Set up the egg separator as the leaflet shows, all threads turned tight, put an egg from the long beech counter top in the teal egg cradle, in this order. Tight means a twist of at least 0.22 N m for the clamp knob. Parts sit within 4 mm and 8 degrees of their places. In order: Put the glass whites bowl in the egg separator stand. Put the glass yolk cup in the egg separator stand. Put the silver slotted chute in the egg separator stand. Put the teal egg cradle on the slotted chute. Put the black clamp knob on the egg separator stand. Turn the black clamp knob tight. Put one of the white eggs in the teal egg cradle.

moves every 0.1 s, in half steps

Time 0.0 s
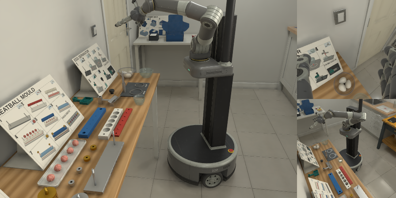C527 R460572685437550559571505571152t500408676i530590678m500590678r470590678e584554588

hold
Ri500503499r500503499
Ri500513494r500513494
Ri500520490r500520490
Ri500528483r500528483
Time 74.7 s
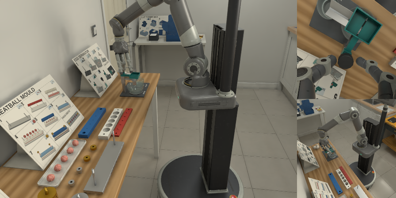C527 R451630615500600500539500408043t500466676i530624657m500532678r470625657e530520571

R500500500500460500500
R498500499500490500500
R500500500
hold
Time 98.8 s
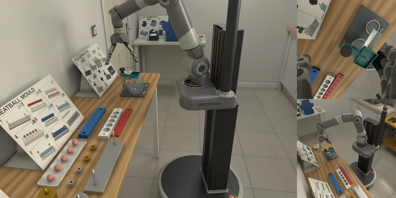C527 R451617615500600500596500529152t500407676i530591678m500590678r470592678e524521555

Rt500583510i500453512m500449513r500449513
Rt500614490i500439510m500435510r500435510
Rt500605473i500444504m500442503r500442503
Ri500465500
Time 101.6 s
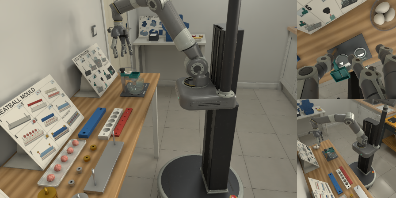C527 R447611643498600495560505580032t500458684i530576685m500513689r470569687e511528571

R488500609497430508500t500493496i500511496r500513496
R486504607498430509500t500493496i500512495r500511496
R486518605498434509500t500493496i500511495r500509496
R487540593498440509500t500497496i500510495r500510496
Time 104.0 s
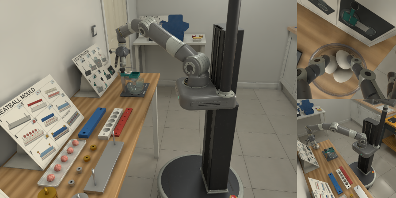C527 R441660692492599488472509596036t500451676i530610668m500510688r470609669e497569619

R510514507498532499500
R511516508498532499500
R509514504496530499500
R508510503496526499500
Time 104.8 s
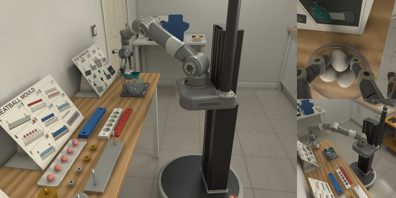C527 R444663694487598488514514598036t500451676i530610668m500511689r470609669e497568619

R510508497501510498500
R510510493508498499500
R510510490511492498500
R511510488511492496500
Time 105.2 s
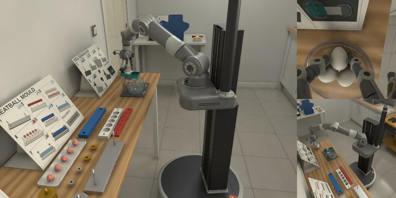C527 R446665694487599492519510598038t500451676i530610668m500512689r470609669e496565615

R508508493507496498500
hold
hold
hold
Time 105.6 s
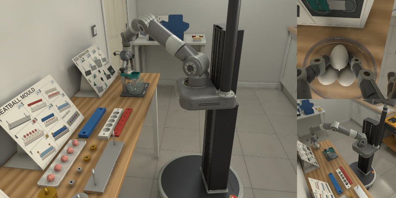C527 R447666693488599495517507598038t500451676i530610668m500512689r470609669e496563613

Rt500513499
Rt500518498
Rt500519497
Rt500519497
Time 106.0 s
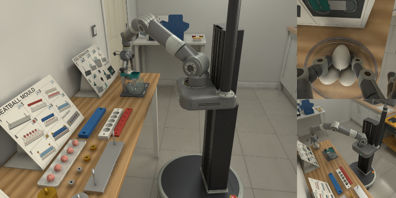C527 R447666692488599495517507598034t500459676i530610668m500516690r470609669e496563613

Rt500518497
Rt500515497
Rt500511498
Rt500507499
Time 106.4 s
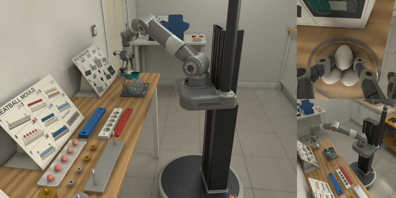C527 R447666692488599495517507598034t500464675i530610668m500521691r470609669e496563613

Rt500502499
Rt500499499
Rt500496500
Rt500495500
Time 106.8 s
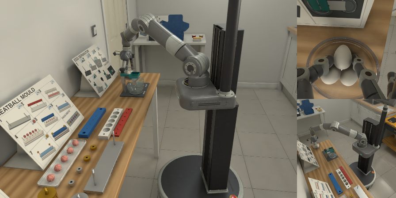C527 R447666693488599495517507598035t500460675i530610668m500518690r470609669e496563613

Rt500495500
R500504497t500497500
R500504487t500500501
R499504479t500504501
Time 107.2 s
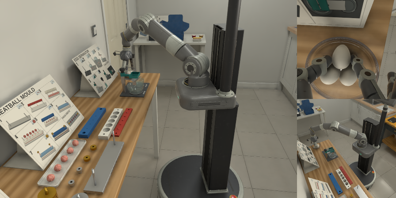C527 R447666692488599496517506598037t500456676i530610668m500516690r470609669e496562612

R496504482t500507501
Rt500509500
Rt500509499
hold
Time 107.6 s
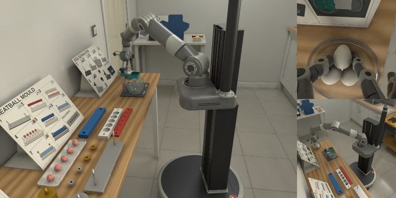C527 R447666690488599495517507598035t500460677i530610668m500518690r470609669e496561611

Rt500517498
Rt500517498
Rm500492498
Rt500512499m500488498
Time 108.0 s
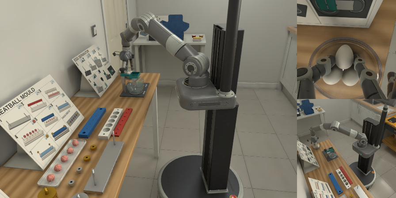C527 R447666690489599495517507598034t500465677i530610668m500522691r470609669e495561611

hold
Rm500486497
hold
hold
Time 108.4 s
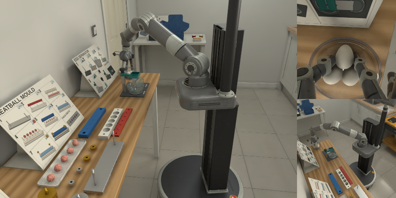C527 R447666690488599495517507598034t500465678i530610668m500522691r470609669e495561611

hold
hold
R500502503
R500500503
R500494503
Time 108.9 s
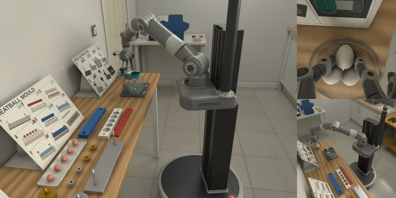C527 R447666690489599495517507598034t500465678i530610668m500523691r470609669e496561611

R500488503
R499480502
R500474500m500484497
R500470500
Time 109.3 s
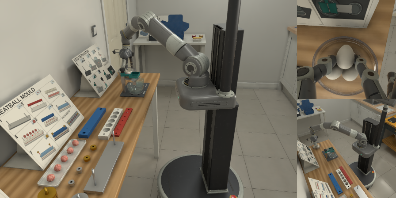C527 R447661690488599495517507598034t500467678i530610668m500524691r470609669e496560611

R500468500t500509498
R500470500
R500476500
R500488500
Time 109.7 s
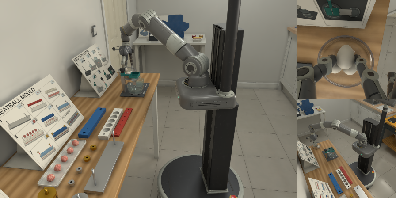C527 R447655690488599495517507598034t500467678i530610668m500525691r470609669e497557610

hold
R500500500
hold
R500496500
R500478500
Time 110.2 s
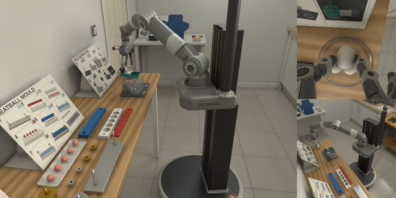C527 R447655690488599495517507598034t500467678i530610668m500525691r470609669e497557610

R501456496501498498500
R505436481506490499500e508462466
R509422464510480500500
R515412451513472500500
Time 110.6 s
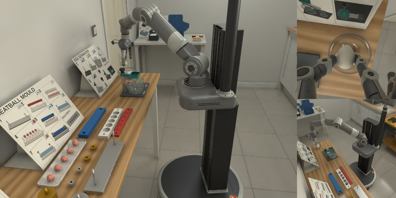C527 R448640685489599500506501600034t500467678i530610668m500525691r470609669e500549603

R517410445516468499500
R516410442516466499500
R517414438517464498500
R521430430518460496500
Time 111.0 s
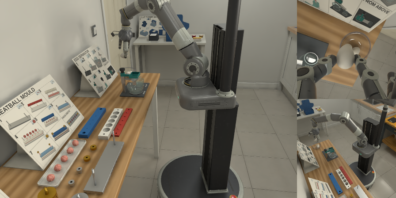C527 R451622674487599509483489598034t500467678i530610668m500524691r470609669e512532587

R523450424519456495500
R522472421522456491500
R522490421522456491500
R522498421521456489500
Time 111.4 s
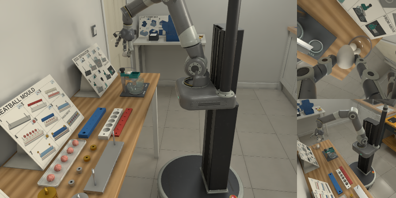C527 R457615655487597522447474581034t500467678i530610668m500524691r470609669e529520572

R524500423521456489500
R522500421522456487500
R522500421522458484500
R521502423522460484500
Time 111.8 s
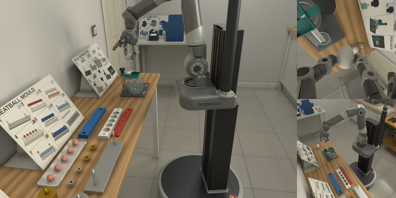C527 R462615638486593535422468553034t500467678i530610668m500524691r470609669e547515564

R521504423522460484500
R524508423522460481500
R524510423521460479500
R520512427521462479500
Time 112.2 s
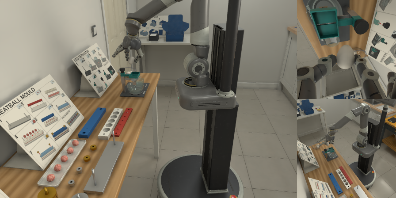C527 R467617623486588545407472525034t500467678i530610668m500524691r470609669e561514562

R519514432520466480500
R516520442517472485500
R513524457511478488500
R505526476506488492500
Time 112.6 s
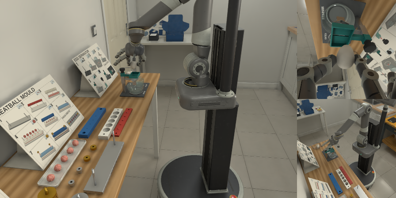C527 R470621610484583554402483498034t500467678i530610668m500524691r470609669e566514562

R503526492
R501518498
hold
hold
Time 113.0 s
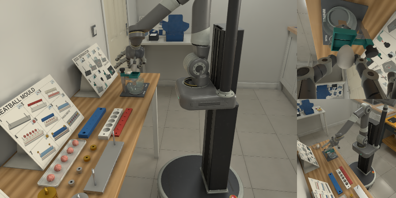C527 R471624609485583554401484498034t500467678i530610668m500524691r470609669e564514561

hold
R498508499506502499500
R498518496514504498500
R498522493518504499500
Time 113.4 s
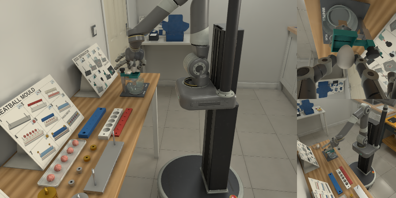C527 R470627609487579560401484499034t500467678i530610668m500524691r470609669e560514561

R499522492517502501500
R499522494510502500500
R500522497
R500520500501500498500
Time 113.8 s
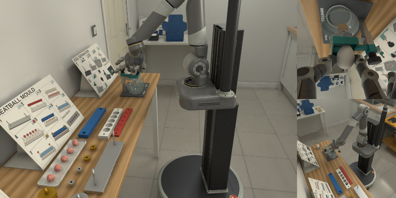C527 R470632608488575565401485499034t500467678i530610668m500524691r470609669e553514559

R503516500
R501510498
hold
R500500500
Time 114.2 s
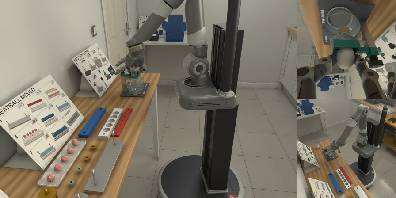C527 R470633608488575565401485499034t500467678i530610668m500524691r470609669e551514559

hold
Rt500486499m500499500
Rt500482500m500499500
Rt500480501m500501500
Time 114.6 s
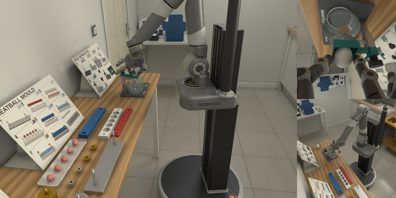C527 R470633608488575565401485499045t500455678i530610668m500523691r470609669e551514559

Rt500481499m500501500
Rt500489498
Rt500497498
Rt500503499
hold
Rt500503500
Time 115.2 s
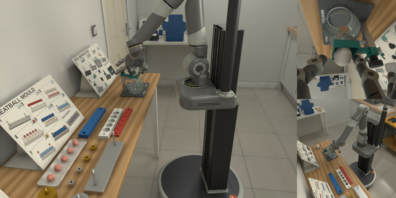C527 R470633608488575565401485499055t500446676i530610668m500524691r470609669e551514559

hold
hold
R494496501
R492492501
R494482501
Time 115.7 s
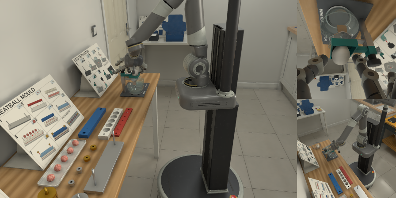C527 R469632608488575565401485499054t500446676i530610668m500524691r470609669e551514559

R498470499
R501456498
R505446496501500498500
R519438492500500493500
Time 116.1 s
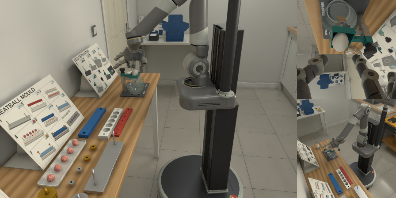C527 R470622607489575565401486499054t500447676i530610668m500524691r470609669e558514560

R528434486498500486500
R532438484499500484500
R528448486501502486500
R524460488500502487500
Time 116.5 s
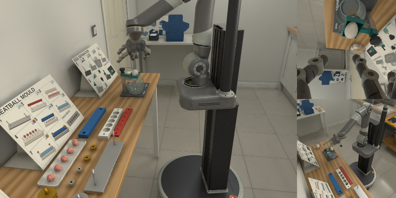C527 R477609604496576564400496498054t500447676i530610668m500524691r470609669e569514561

R517472491500502490500
R508486496
hold
R500500500501500498500
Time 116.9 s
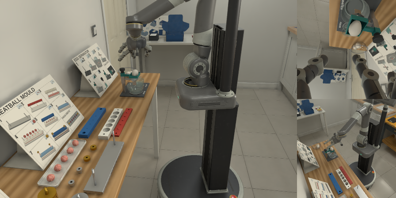C527 R479606603499577564400499499054t500447676i530610668m500524691r470609669e571515561

hold
hold
hold
hold
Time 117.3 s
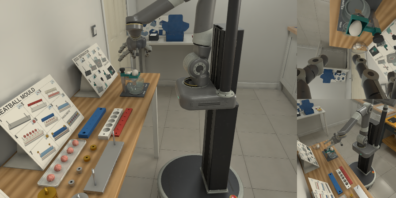C527 R479606603499576565400500499054t500447676i530610668m500524691r470609669e570515561

hold
hold
hold
hold
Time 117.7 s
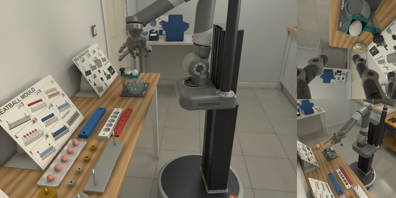C527 R479606603499576565400500499054t500447676i530610668m500524691r470609669e570515561

done
